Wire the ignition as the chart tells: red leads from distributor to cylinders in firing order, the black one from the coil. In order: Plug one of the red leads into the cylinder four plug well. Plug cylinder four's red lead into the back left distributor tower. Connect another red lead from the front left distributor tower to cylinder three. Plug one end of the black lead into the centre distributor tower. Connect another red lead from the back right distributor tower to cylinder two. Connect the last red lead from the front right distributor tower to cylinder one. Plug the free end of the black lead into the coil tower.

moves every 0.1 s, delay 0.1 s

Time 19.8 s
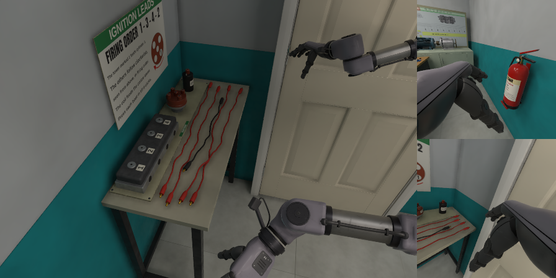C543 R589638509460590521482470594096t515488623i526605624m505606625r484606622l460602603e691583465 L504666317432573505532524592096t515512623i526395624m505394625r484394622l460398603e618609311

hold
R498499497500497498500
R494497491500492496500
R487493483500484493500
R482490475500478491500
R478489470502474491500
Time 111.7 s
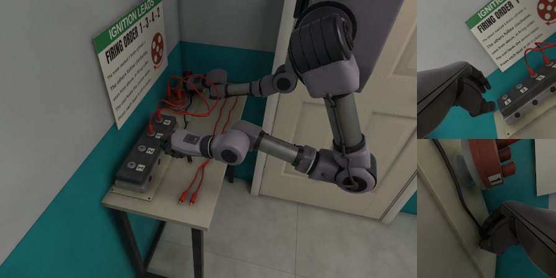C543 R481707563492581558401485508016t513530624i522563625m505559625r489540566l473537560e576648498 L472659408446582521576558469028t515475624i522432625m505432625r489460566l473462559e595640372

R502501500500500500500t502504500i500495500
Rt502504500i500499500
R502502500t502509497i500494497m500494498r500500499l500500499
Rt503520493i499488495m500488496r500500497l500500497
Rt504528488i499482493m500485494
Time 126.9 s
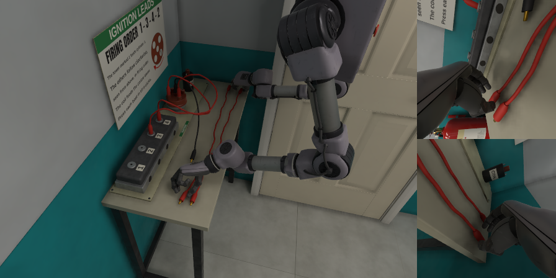C543 R542707570509581558408484536027t515525625i522568625m505568625r489540566l473538559e623648491 L479707405465580451591516461028t515475624i522432625m505432625r489460566l473462559e584642385

R500507500 L500507500
hold
Rt501500500 L501502499
hold
R501501500t502499500
Rt502502500i500498500m500499500 Lt501500500i500502500m500502500
Rt502505500i500495500m500496500 Lt501496500i500505500m500505500
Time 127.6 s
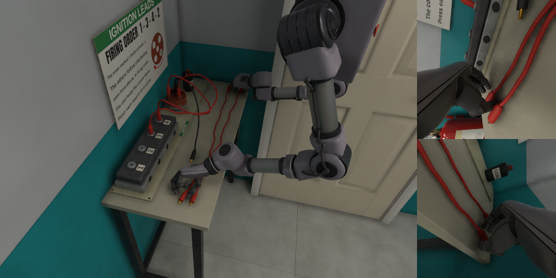C543 R541709570509581558408484536027t514526624i522568625m505568625r489540566l473538559e623648491 L478709405466580452591516461027t514473624i522432625m505432625r489460566l473462559e584643385

Lm500505500
Rt501505500i500495500m500496500 Lt501497501i500505500m500505500
Rt501504500i500495500m500496500 Lt501497500i500505500m500505500
Rt501504500i500495500m500496500 Lt501496500i500505500m500505500
Rt501505500i499494500m500496500 Lt502495500i500505500m500505500
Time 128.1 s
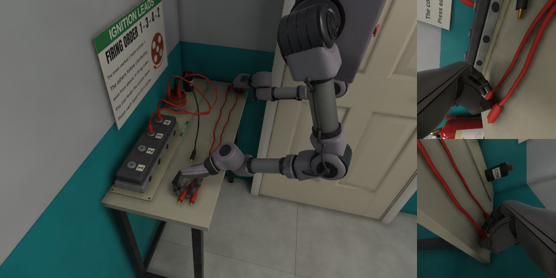C543 R542709570509581558408484536016t514531624i522562625m505562625r489540566l473538559e623648491 L479709405466580452591516461016t513469624i522439625m505439625r489460566l473462559e584643385

Rt501500500i500499500m500496501 Lt502500500i500501500m500505500
Rm500496500 Lt502494499i500504499m500503499
Lt503482494i499509497m500507496r500500498l500500498
Rt502514496i499491497m500496497r500500499l500500499 Lt504471488i499514494m500511493r500500497
Rt503525491i499485495m500491495r500500497l500500497 Lt505468486i499516493m500513492r500500497l500500497
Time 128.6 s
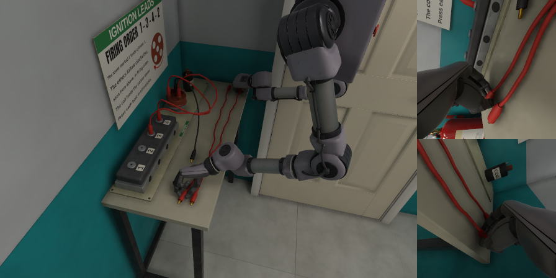C543 R542709570509581558408484536013t514531625i522560626m505557626r489540566l473538559e623648491 L479709405465580452591516461011t514468625i521441626m505443625r489460565l473462559e584643385

Rt505533486i499482493m500487493 Li499517493m500514493r500500497
Rr500500497l500500498 Lr500500497l500500498
Rr500500497l500500498 Lr500500497l500500498
Rl500500498 Lt505471487m500515492r500500497l500500498
Rt506530487r500500497l500500498
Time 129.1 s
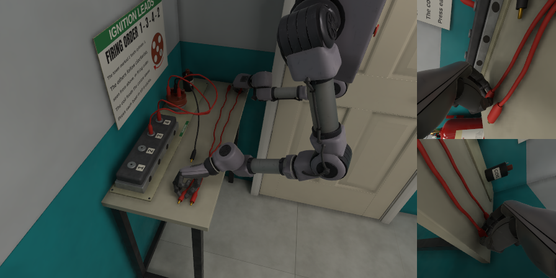C543 R542709570509581558408484536009t513534624i521559626m505557625r489540562l473538556e623648491 L479709405465580452591516461009t513466624i522441625m505443625r489460560l473462555e584643385

Lr500499498l500499498
Rr500501497l500501498
hold
R500499500 L500499500r500499499l500499498
R499493497499501500500r500501499l500501499 L502490504501500499500
R496485493497501501500 L503479509504499499500t505474490i499516494m500514493r500499499l500499499
R489473489493502504500 L498469514512496498500t504480493i499513495m500511495r500499499
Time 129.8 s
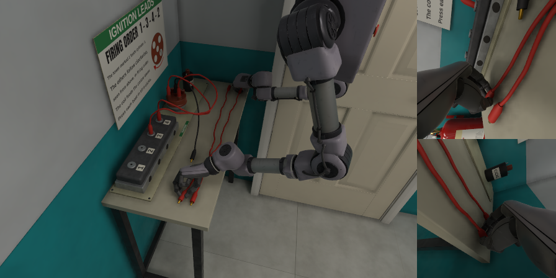C543 R542708569509582557408484537009t513534624i521559626m505557625r488542557l472539552e623648491 L479707406466581452591516461009t513466624i522441626m505443625r488458557l472461551e585642386

R480464487489504507500 L490463515520493498500r500499499l500499500
R467460489483506511500 L479463514527492497500t504477492i499514495
R457463492479507513500 L473468511529493497500t504478492i499513495
R451465494477505513500 L470471510528497495500
R449465494476501512500 L468471511526501494500
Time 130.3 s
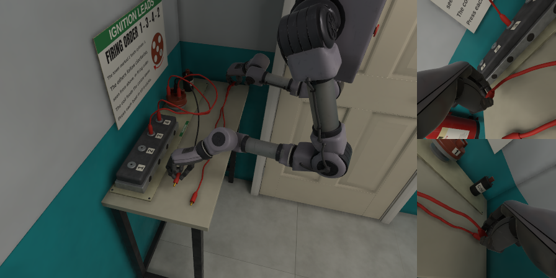C543 R529692563500593536414481548009t513534624i521559626m505557625r488542556l472540552e612649485 L473691413473594481595523478010t514466624i521441626m505443625r488457556l472459551e583643386

R447465494477496511500 L466471512522506492500t504477491i499514495
R447467495478491508500 L467473512519509491500t504474489i499515494m500512493
R446469496479487506500 L469476512516512489500t505471488i499517494m500514493
R444471496479484505500 L468478512514513488500t505470487i499518493m500515492
R444475496478482505500 L468481512514511488500
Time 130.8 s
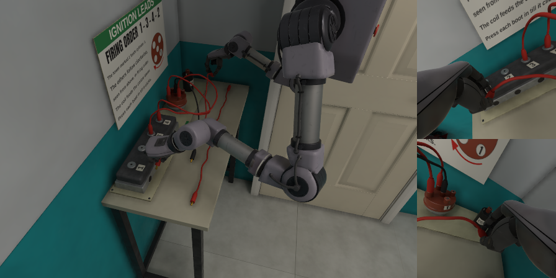C543 R498673558482598492411488544009t513534624i521559626m505557625r488542556l472540552e587648505 L455676421490597523595516473009t513466624i521441626m505443625r488457556l472459551e550639360

R445480497476483505500 L469486512516509488500
R449487498474487506500 L472491511519506487500
R452493498472491506500 L471495510523502486500
R457499498471495505500 L473498509525497487500
R463503499472498504500 L476502510526494488500
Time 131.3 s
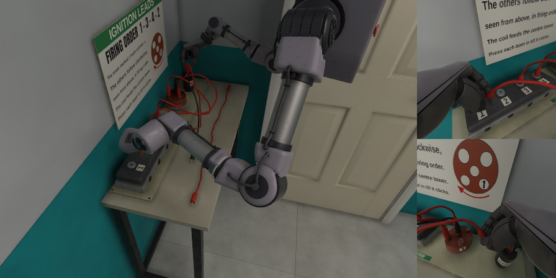C543 R473665554481585451403493525009t513534624i521559626m505557625r488542556l472540552e570638525 L442670428513586549594506465009t513466624i521441626m505443625r488457556l472459551e530631354

R472506497476501502500 L483506511523494489500
R480509494482502500500 L488508511518494491500
R488512491488502500500t507529487i498482493m500486492r500501499l500501499 L494510511513496494500
R493512492493501501500 L497511511508498497500
L500507507503500498500
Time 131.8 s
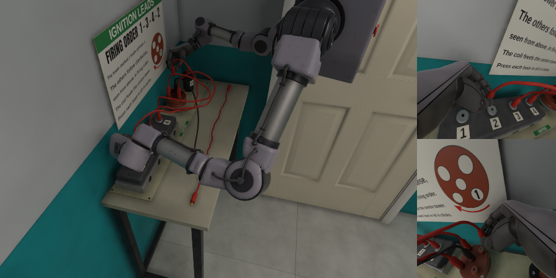C543 R459666549480560422403500525009t513534624i521559626m505557625r488542556l472540551e558626535 L434672435520560577597501475009t513466624i521441626m505443625r488457556l472459551e524632360

R498503499499501500500 L500503503501500499500
Lt506478491i499514494m500511494
Lt506479493i499513495m500510495
hold
hold
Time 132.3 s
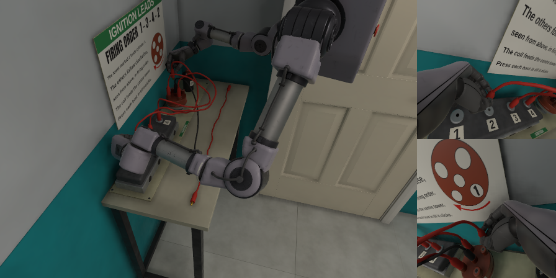C543 R459668548479557421403500526009t514534624i521559626m505557625r488543555l472541551e558626534 L434673436521557579597500475010t514467624i521441626m505443625r488457556l472459551e523634362

L499499500
L498499500
hold
hold
hold
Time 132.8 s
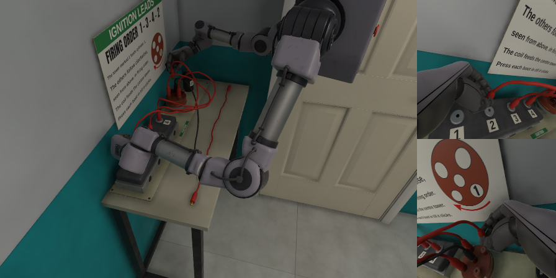C543 R459668548478558421403499526009t514534624i521559626m505557625r488543555l472541551e558626534 L434673436521557579597500475010t514467624i521441626m505443625r488457556l472459551e523633362

hold
R499502498499499499500 L501502502
R498505495 L502505504
R498509492 L503508507501500500500
R498511490499500499500 L503509508
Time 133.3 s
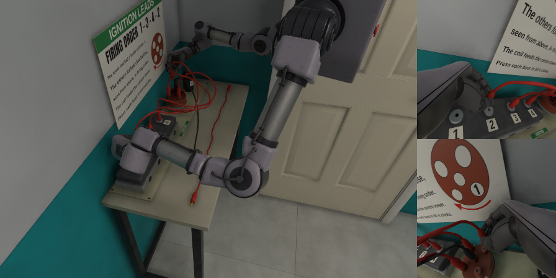C543 R459670547479557420403500525009t514534624i521559626m505557625r488543555l472541551e557626534 L435675438521557579597500475010t514467624i521441626m505443625r488457556l472459551e524635364

R498511489 L503509508501500499500
R499509491499500499500 L504508508501500499500
R499507494 L503506506
R499505496 L502504504
Lt504478492
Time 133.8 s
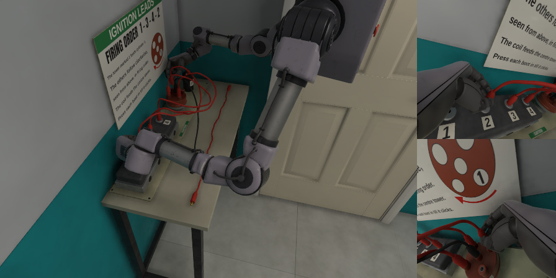C543 R458674542480556420403501525008t514534624i521559626m505557625r488543555l472541551e556626532 L436679441521556580597500475010t514467624i521441626m505443625r488457556l472459551e525637368

hold
hold
R502500500500500501500
R502500500499500503500 L500501500
R502503500 L501503500
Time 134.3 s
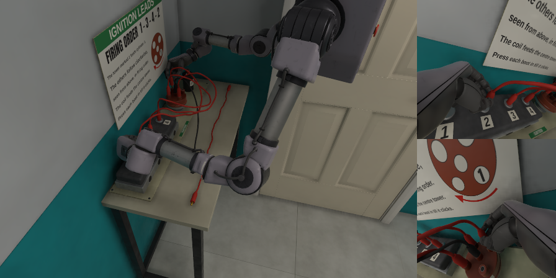C543 R458674542479556420403500525008t514534624i521559626m505557625r488543555l472541551e557627532 L436679442521556580597500475010t513467624i521441626m505443625r488457556l472459551e525638368

R501505501 L500505500
R500506500 L500506500
R500505500 L500506500
R500504500 L500504500
hold
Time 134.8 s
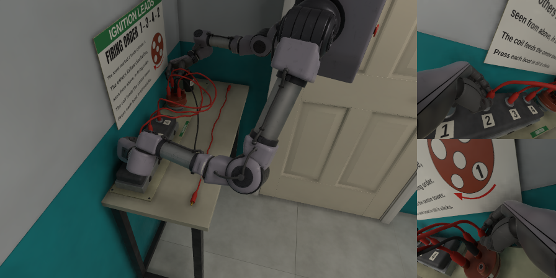C543 R458677542478555419403499525008t514534624i521559626m505557625r488543555l472541551e556626533 L436681442521556580597500475010t513467624i521441626m505443625r488457556l472459551e525638369

Lt504477491i499514494
Lt505474489i499516493m500511494
Lt505471488i499517493m500513494
Lt505470487i499518493m500513493
L501501500
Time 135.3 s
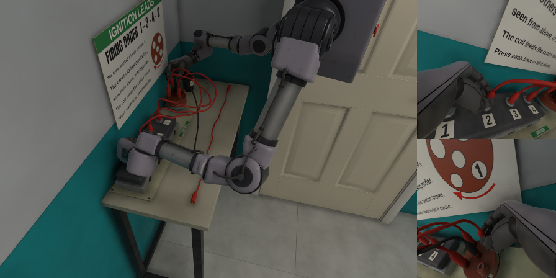C543 R458677542478555419403499525008t514534624i521559626m505557625r488543555l472541551e556626533 L436682442521556580597500475009t513466624i521441625m505443625r488457556l472459551e525638369

R501501499 Lm500514493
R502503498 L502504500
R503506497 L504506499
R504507498 L505508499
R504508498 L504507499
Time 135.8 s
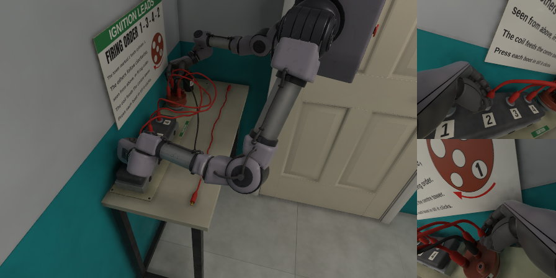C543 R458678542478555419403499525008t514534624i521559626m505557625r488543555l472541551e556626532 L437682442521556581597500475009t513466624i521441626m505443626r488457556l472459551e526638369

R504508498t505529488i498481492 L505509498
R505509497 L506510498
R506510497 L507511497
R507511496 L507512497
R507511496 L508512497
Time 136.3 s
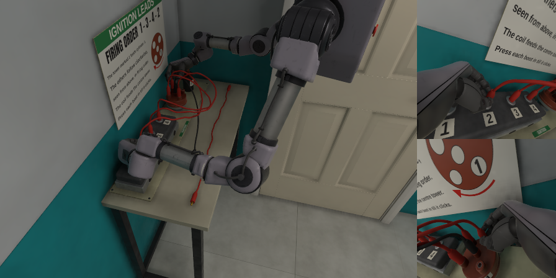C543 R458679542478555419403498525008t514534624i521559626m505557624r488543555l472541551e556626533 L437683442520555581597501475009t514465624i521441626m505443626r488457556l472459551e526638369

R507511496 L508512497
hold
hold
R506507497500500499500t503522492i499485494m500489495 L506507497500500499500t503478491i499513495m500512494
R504505498500500500500t501508498i500495498m500496498 L504505498500500500500t501492498i500505499m500504498
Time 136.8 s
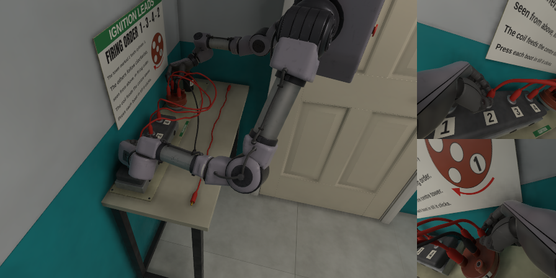C543 R458680542477554419403498526008t514535624i521559626m505557624r488543555l472541551e556626533 L437684441520555581597501475009t514465624i522441626m505442626r488457556l472459551e526638369

R503503499t500499500i500501500m500501500 L502503499t500501500i500500499m500499500
R501501499 L501501500i500500499
R500500500t500499500m500501500 L500500500t499501500m500499500
R500498501t500499500i500499500m500501500 L499498499t500501500i500501500m500499500
R502493508t500497500i500502500m500503500 L497492491t500503500i500498500m500497500
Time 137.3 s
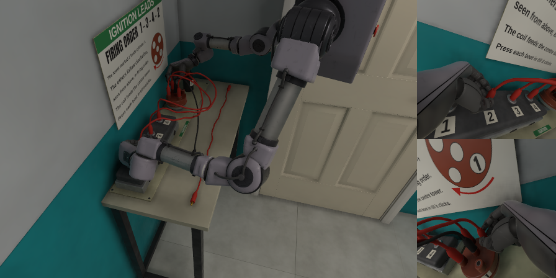C543 R459680542477554419403498526012t514533624i522562626m505559625r488543555l472541551e555625533 L437685441520555581597501475012t514467624i522438626m505441626r488457556l472459551e526639370

R505486515500499501500t500494500i501507499m500507500r500499503l500499502 L496484481500500501500t500507500i501494500m500493500r500501503l500501502
R509476516502498502500t500493500i501508498m500508500r500498506l501498505 L500474468496499502500t500508500i501492499m500491499r500501505l501502505
R514470512505498501500i500505499r500497507l501497505 L508469461491498503500t501505500i500495499r500501505l501503506
R523473509510500500500i500501500m500503501r500498506l500498505 L519473463484500506500m500497500r500501505l500502505
R531480511515502499500r500499504l500499504 L527482470480502509500r500501505l500500503
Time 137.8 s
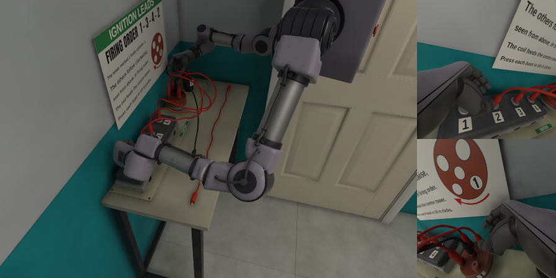C543 R463669548478558422403495523028t514526624i522569625m505568625r489540562l473538556e564631534 L438674427517563576597503477029t515475624i522431625m505431625r488458561l473462556e528626349

R537491515520506498500r500500503l500500503 L531493480478504513500i500501500r500501504l500500502
R538500516523510498500 L531503485478506515500
R539508517524513498500t501500500 L530509488479506515500l500500501
R539513517524514498500 L530513489480503515500
R539517517523515498500 L531515490483499514500
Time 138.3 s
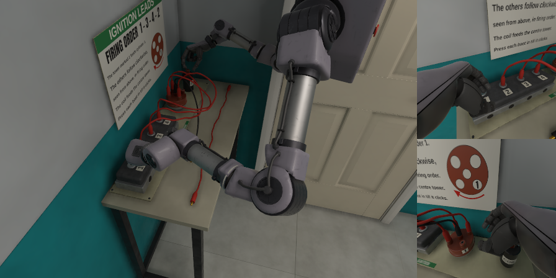C543 R482668558471583453407487535028t515525624i522569625m505568626r489540566l473537559e585645523 L452674417503589545593514466029t515475624i522432625m505431625r489460565l473462559e542621340

R540520516524515497500 L531517490484496513500
R540523513524514494500 L530519490485492511500
R539525512525513493500 L530519491485488510500
R537526511525510491500 L529520492484486509500
R537528510525508488500 L529521493482485507500
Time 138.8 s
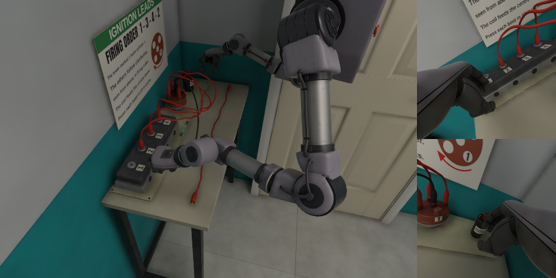C543 R500678566471595494416477549028t515525624i522569625m505568626r489540566l473537559e598650509 L466682411482596520593523471029t515475624i522432625m505431625r489460565l473462559e565631351

R534527510525505486500 L529521494480486505500
R532526509525501485500 L528520494477488504500
R530524508524497484500 L527520493473491503500
R528523507522496484500 L525520494472494501500
R522519506518495486500 L520516496475498500500
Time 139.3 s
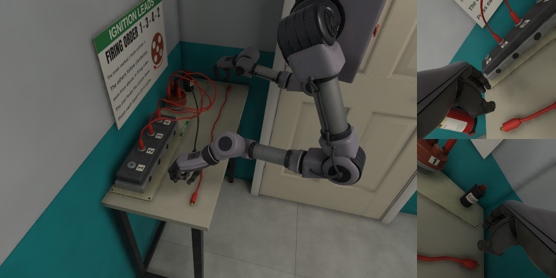C543 R518691573493593537413476543028t515525624i522569625m505568626r489540566l473537559e606650496 L480692406473594478596524483029t515475624i522432625m505431625r489460565l473462559e590639380

R516515503514494489500 L515512497480501500500
R511510502510495492500 L511509497485502499500
R508507502506497495500 L507506498490501499500
R504503502503498497500
R501501501
